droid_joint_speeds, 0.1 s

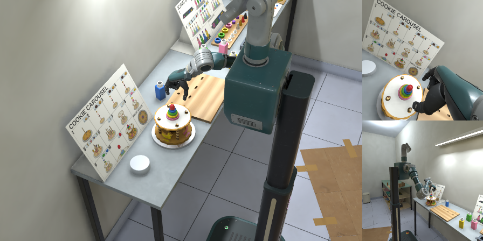R joints -5 44 -15 135 23 -76 45, 410 -176 217, 1 13 -99, 100 -5 1, 41, tips 15 9 124, 15 86 126, 6 43 74, -10 41 66, -21 40 59. Torso joints 869. Base. Camera -202 1114 1530, 29 -63 -72, -92 -40 -2

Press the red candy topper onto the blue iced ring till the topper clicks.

[-0.96, 0.59, 0.96, 0.18, 0.53, 0.53, -0.05, 0.33, 0.000, -0.054, 0.001, 0.000, 0.057, -0.009, 0.000, 0.000, 0.000, 0.000, 0.000, 0.000, 0.000, 0.000, 0.000, 0.000, 0.000, 0.000, 0.00]
